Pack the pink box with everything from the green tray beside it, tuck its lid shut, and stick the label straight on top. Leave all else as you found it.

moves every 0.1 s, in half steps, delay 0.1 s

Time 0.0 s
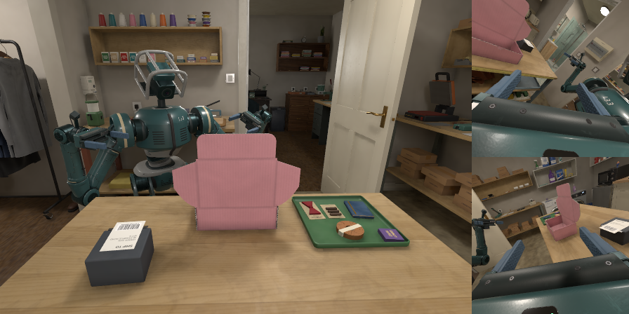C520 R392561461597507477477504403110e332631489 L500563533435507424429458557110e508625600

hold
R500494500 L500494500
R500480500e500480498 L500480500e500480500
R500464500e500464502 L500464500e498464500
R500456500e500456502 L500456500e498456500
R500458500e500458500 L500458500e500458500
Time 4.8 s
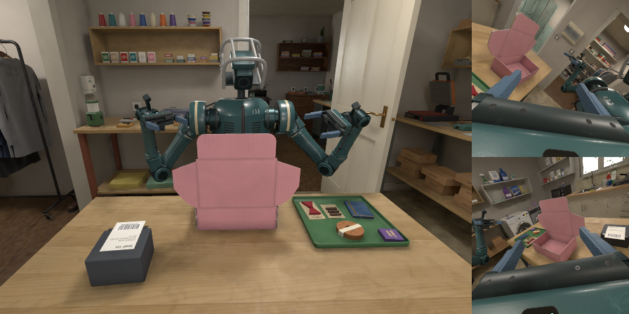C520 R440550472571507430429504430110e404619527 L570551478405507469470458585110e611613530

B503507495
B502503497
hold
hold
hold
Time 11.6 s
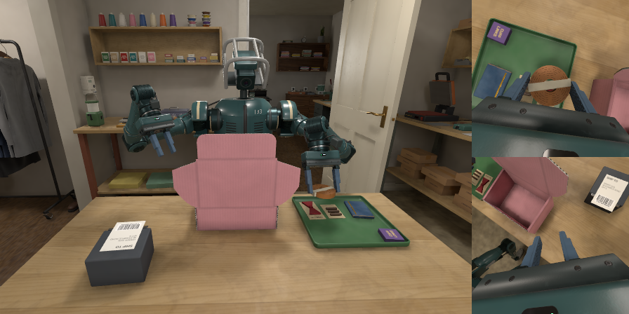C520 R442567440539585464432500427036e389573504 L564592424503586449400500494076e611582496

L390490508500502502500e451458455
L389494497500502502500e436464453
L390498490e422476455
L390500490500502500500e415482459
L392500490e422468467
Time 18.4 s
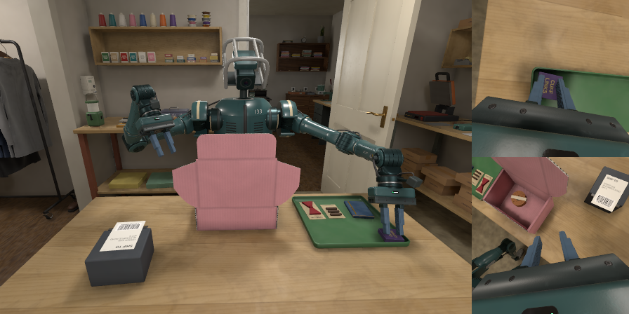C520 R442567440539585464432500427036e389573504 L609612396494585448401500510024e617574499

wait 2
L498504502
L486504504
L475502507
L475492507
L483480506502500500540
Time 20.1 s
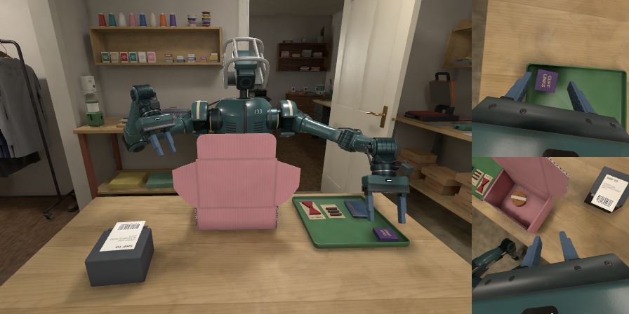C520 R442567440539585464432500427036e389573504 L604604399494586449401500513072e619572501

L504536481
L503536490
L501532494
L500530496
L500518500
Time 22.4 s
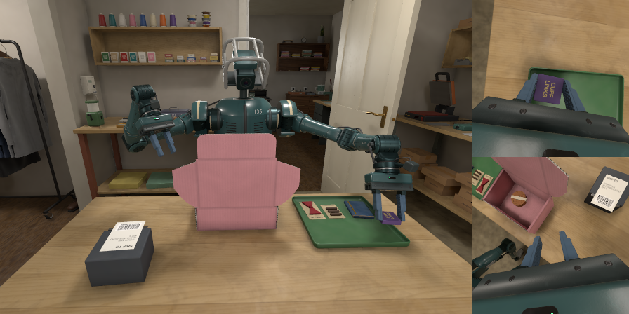C520 R442567440539585464432500427036e389573504 L605601398494586449401500511049e618571499

hold
L478494517500498500500
L454486535
L433480552500496500500
L422478559
L414478562502496500500
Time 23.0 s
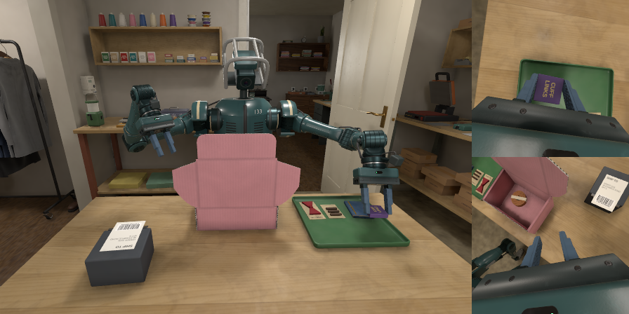C520 R442567440539585464432500427036e389573504 L597599404495585448400500509049e621571502

L415478564502496500500
L414478562500496500500
L412478560500496502500
L408478555500496502500
L403482547502496500500
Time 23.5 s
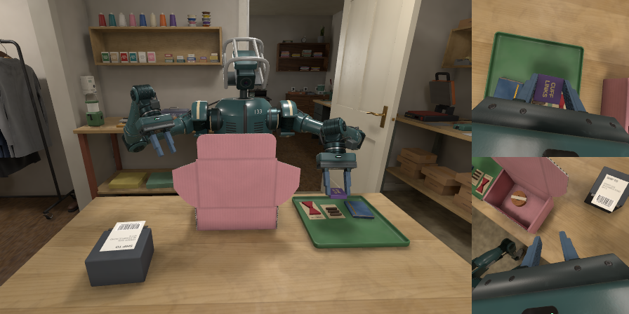C520 R442567440539585464432500427036e389573504 L574593422497585448400500506049e622571504

L397488534502496500500
L394490520
L390494506500498500500
L391498498500496500500
L391500494
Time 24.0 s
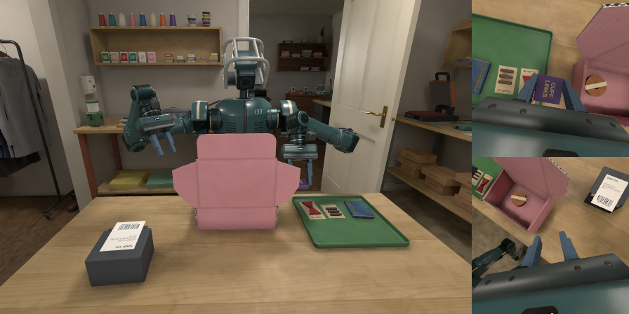C520 R442567440539585464432500427036e389573504 L546590430499586449400500503049e608571491

L392500492500498500500
L392500490500498500500
L392500490500498500500
L390500492498498500500
L390500492498496500500
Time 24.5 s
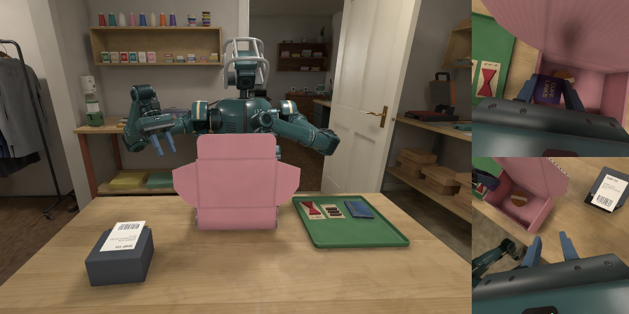C520 R442567440539585464432500427036e389573504 L516590428500586449400500500049e583568479

L392504492
L400514489500498500500
L424546489
L452576487
L478590486498500502500
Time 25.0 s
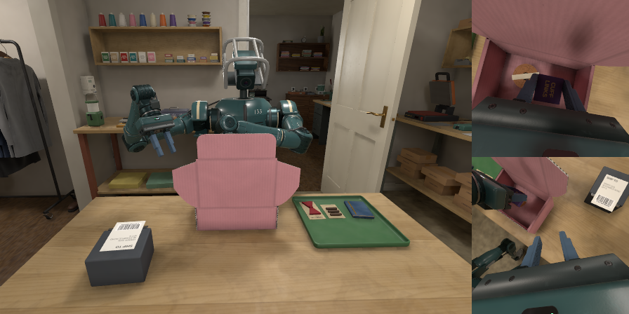C520 R442567440539585464432500427036e389573504 L489594425502586449400501497049e557566477

L495586489
L501570494
L504550498
L502526500
hold
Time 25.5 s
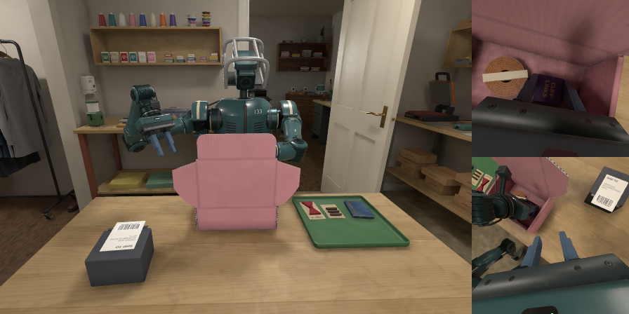C520 R442567440539585464432500427036e389573504 L486614423502586448400500497049e555576479

hold
L500500502500500500510
L500500500500500500509
hold
L500500500
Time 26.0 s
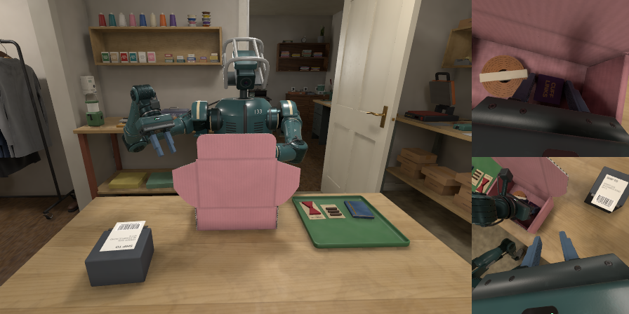C520 R442567440539585464432500427036e389573504 L487615423501586448400500497058e556576479

L500496502
L500470502
L500440502
L501414506
L505404511502502500540
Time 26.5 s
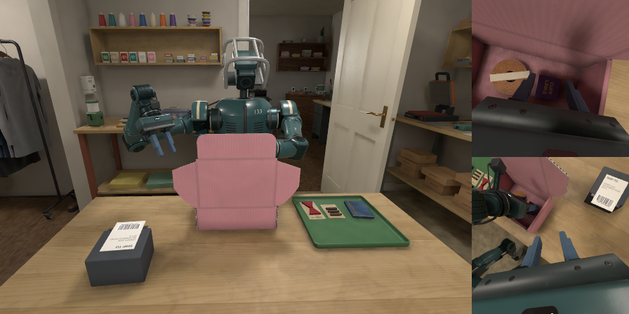C520 R442567440539585464432500427036e389573504 L487606424501586448400500497058e556573478

L534414514502512500540
L566438513502522498540
L592468510502530498540
L602492509504534498533e614518511
L606502508506536497500
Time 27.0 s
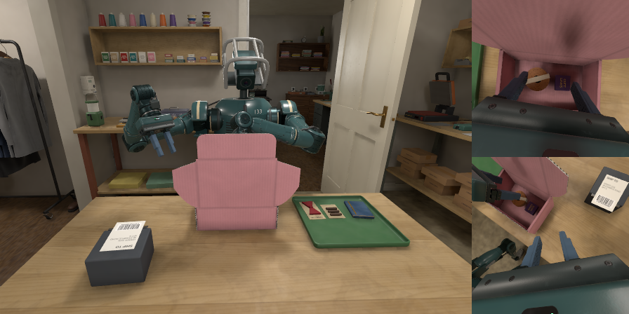C520 R442567440539585464432500427036e389573504 L502589427494586450401501515090e570565477

L606504508504536498500
L606502510504536498500
L606502512504536498500
L606500512504536498500
L604502512504536496500
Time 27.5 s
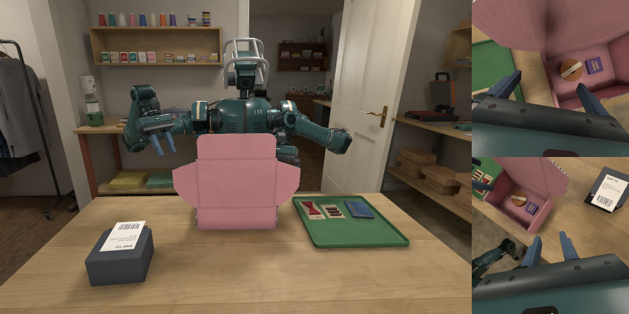C520 R442567440539585464432500427036e389573503 L531590430480588457412503547109e600570486

L602502511504538496500
L598504511506538497500
L589506508506536497500
L577508507504536498500
L565510507504538498500
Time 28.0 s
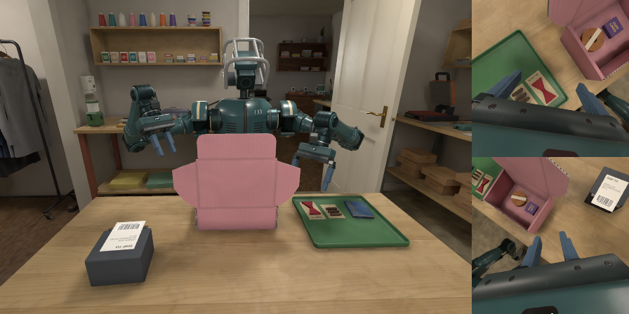C520 R442567440539585464432500427036e389573503 L557591432470590469433503574109e619570500

L555510506504538498500
L547514503504538496500
L543516503504536496500
L543516503502536498500
L543516503502538498500
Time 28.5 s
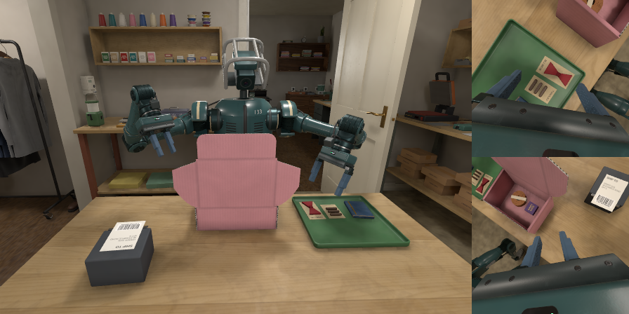C520 R442567440539585464432500427036e389573503 L571594434464592484463502593109e623570505

L541516503504538498500
L538514502504536496500
L532512502502530498500
L526510501502522498500
L514506500502512498500
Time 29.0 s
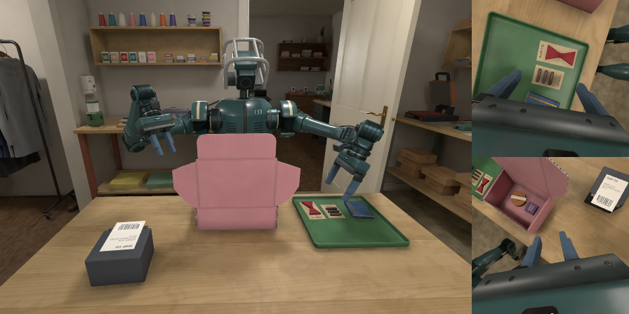C520 R442567440539585464432500427036e389573503 L581598434463593497494500600109e623570504

L504500500
hold
hold
L494524499
L490548499
L490560499
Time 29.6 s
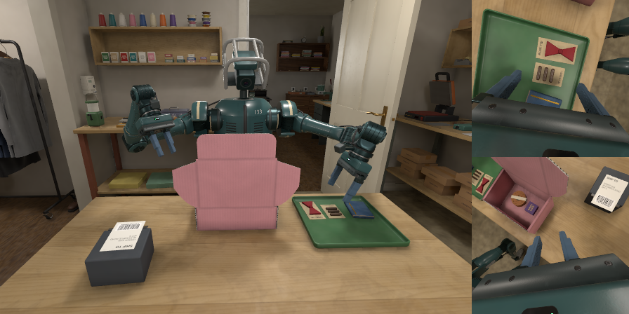C520 R442567440539585464432500427036e389573503 L582600434464593499498500600109e622571504

L492558499
L492552501
L494542501
L498522500
hold
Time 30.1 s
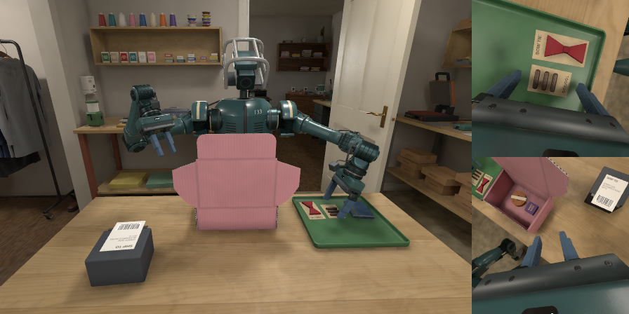C520 R442567440539585464432500427036e389573503 L579614434464593499498500600109e622577505

hold
L500498500500498500460
L500500498500500500460
L500500498500500500460
L500500500500500500460
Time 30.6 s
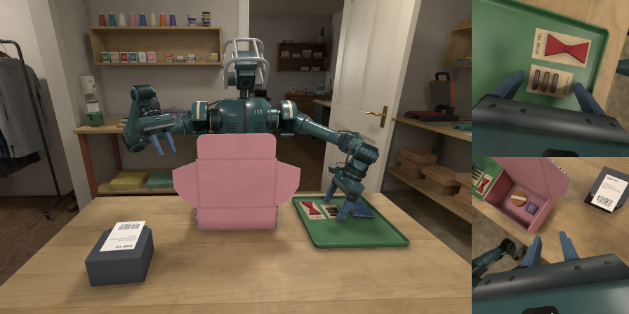C520 R442567440539585464432500427036e389573503 L579615434464593499498500600094e622577505

L500500500500500500460
L500500500500500500460
L500500500500500500460
L500500500500500500460
L500500500500500500460
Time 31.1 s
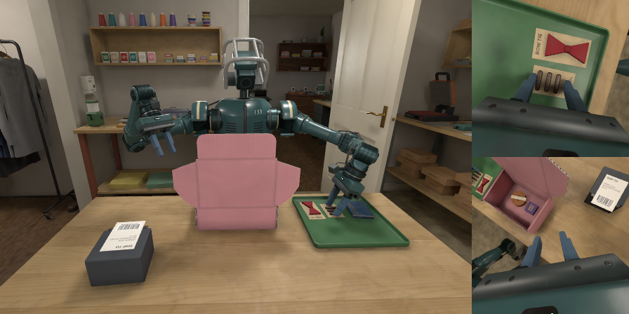C520 R442567440539585464432500427036e389573503 L579615434464593499497500600049e622577505

L500500500500500500460
L500496500500500500490
L504472502500500500490
L508446501500500500490
L510436501
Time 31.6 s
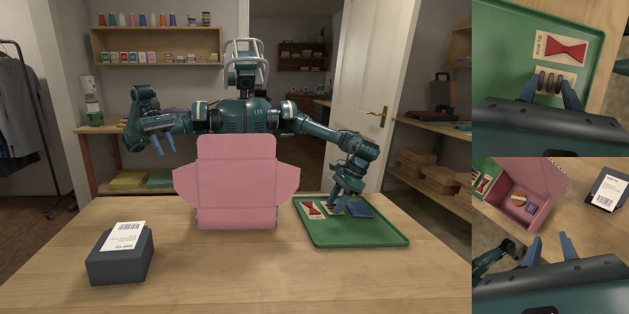C520 R442567440539585464432500427036e389573503 L580611434464593499497500600045e622576505

L508444499
L504466500
hold
hold
L500500500
L498498500500498500500
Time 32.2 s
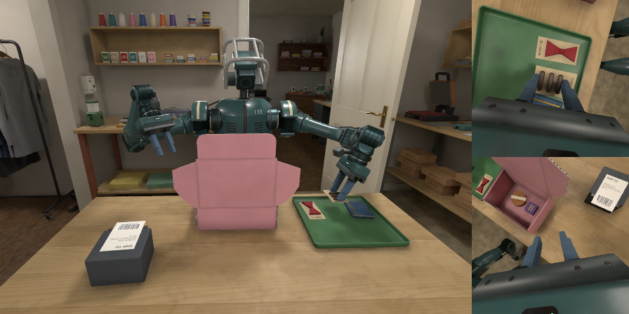C520 R442567440539585464432500427036e389573503 L581602434464593499497500600045e622572504

L490494499500490500500
L482490498500480500500
L472486499500472500500
L466482498500466500500
L466482498500464500500
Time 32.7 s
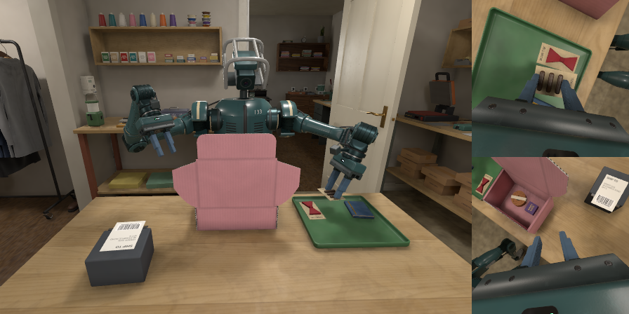C520 R442567440539585464432500427036e389573503 L576599434465593493480500598045e623571504

L466482498498464500500
L466482498500464500500
L466482498500462500500
L464482498500462500500
L462482498500464500500
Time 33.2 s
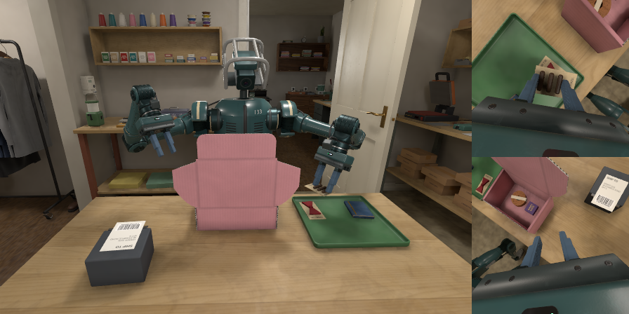C520 R442567440539585464432500427036e389573503 L567594433469593481448500585045e622570503

L457484497500464500500
L451488497500464500500
L441490497500464498500
L433492496500462498500
L425496494500462500500
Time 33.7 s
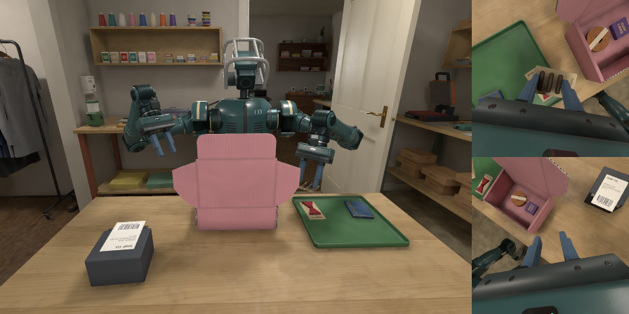C520 R442567440539585464432500427036e389573503 L553590433478593472422500563045e617569497

L421500493500464500500
L416500491500464500500
L417500493500462500500
L417498493500462500500
L415500494500462500500
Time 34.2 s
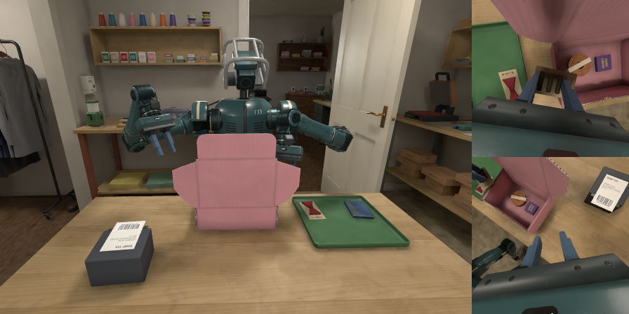C520 R442567440539585464432500427036e389573503 L531590431489593466405500532045e600567486

L415500494500464500500
L419504495498464500500
L431532492498468500500
L446560488500476500500
L470576487500488500500
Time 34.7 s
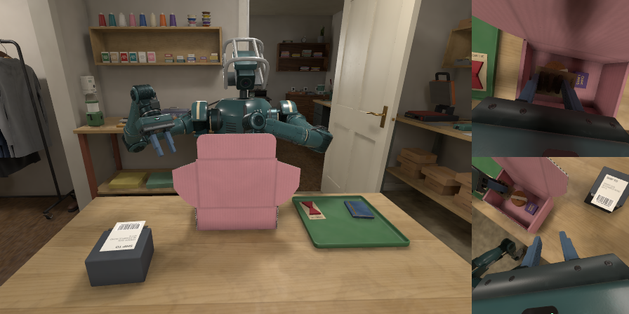C520 R442567440539585464432500427036e389573503 L510595429500593464400500500045e578565478

L491576489
L501564494
L502548498
L500526500
hold
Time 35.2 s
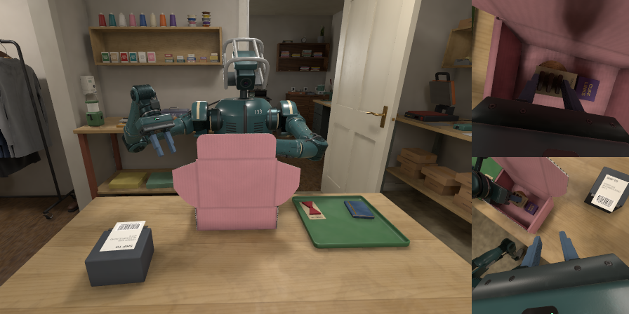C520 R442567440539585464432500427036e389573503 L508611427501593464400500497045e574573478

hold
L502500502500500500512
hold
L500500500
hold
L500496500
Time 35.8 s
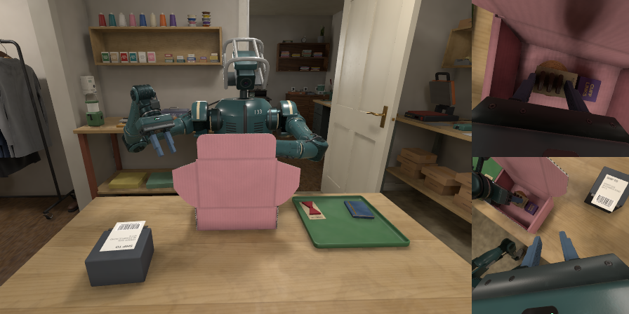C520 R442567440539585464432500427036e389573503 L508612427501593464400500497057e575574478

L500472500
L500444502
L501420508
L510412515502500500504
L540428520500498500500e536460502
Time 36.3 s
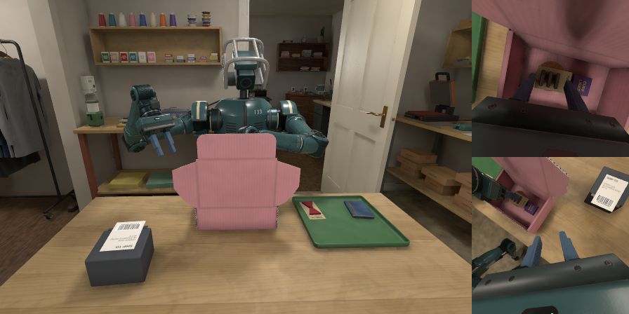C520 R442567440539585464432500427036e389573503 L508601428501593463400500497057e574568478

L573456522498498500500e574466512
L593480520
L601494519498500500500
L603502520498500498500
L603502520498498498500
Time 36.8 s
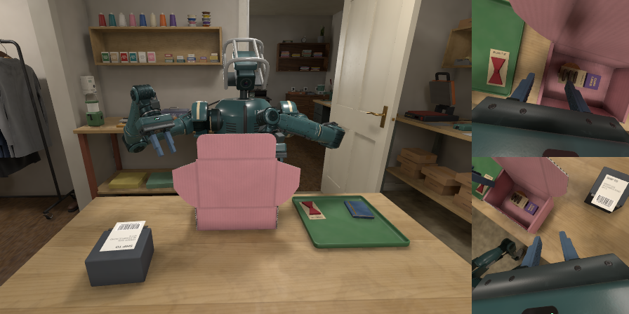C520 R442567440539585464432500427036e389573503 L527590433501593462400499496061e593562482

L601500521498498500500
L601502521498498500500
L599510519496498498500
L588520514494498499500
L559536509494498499500
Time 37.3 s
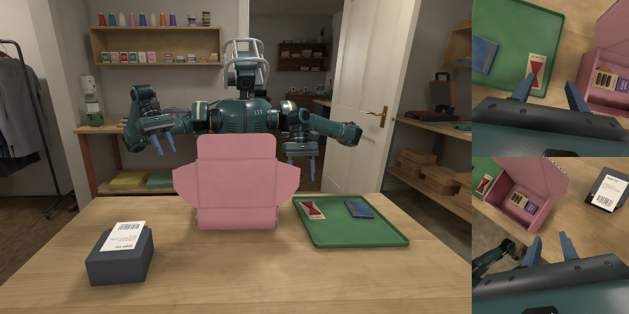C520 R442567440539585464432500427036e389573503 L555591439502591459400500495061e616565496

L532544502494498499500
L512530499
hold
hold
hold
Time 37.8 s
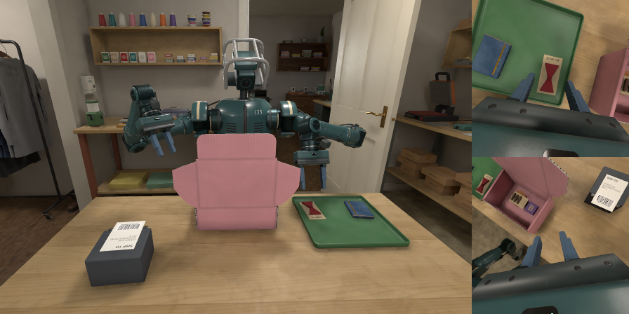C520 R442567440539585464432500427036e389573503 L563598440503589455400500494061e623569504

L501526488500500500503
L499550476
L497562474
L498560480
L499552488
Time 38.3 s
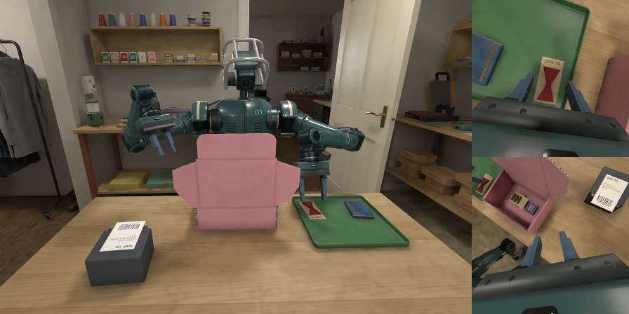C520 R442567440539585464432500427036e389573503 L563609435503590456400500494064e622572503

L499542494
L500526498
hold
hold
L502500500500498500460
L502500500500498500460
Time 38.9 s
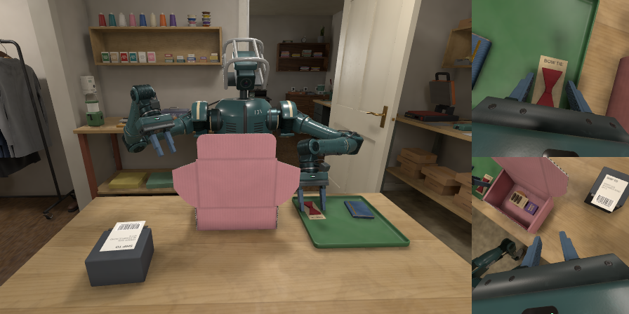C520 R442567440539585464432500427036e389573503 L563616434502589455400500494064e621576504

L500500500500500498460
L500500500500500498460
L500496500500500500490
L500472504500500500490
L499444508500500500490
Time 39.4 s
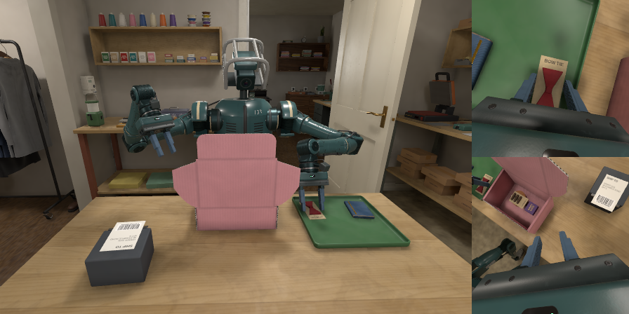C520 R442567440539585464432500427036e389573503 L563616434503589455400500493054e621576503

L499432508
L499438508
L498462504
L498488502
hold
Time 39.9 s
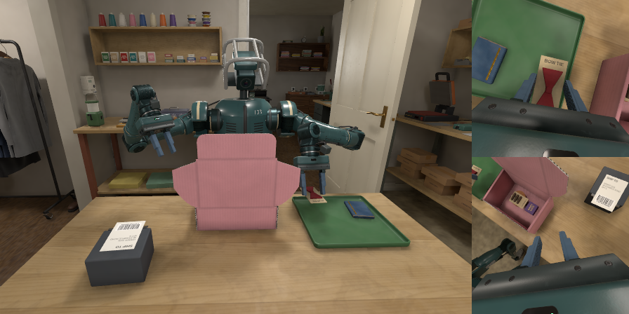C520 R442567440539585464432500427036e389573503 L563601436503589455400500493054e621571502

hold
L494472499500502500500
L480444498e490468483
L449442496500502502500e468470463
L418460491500502500500
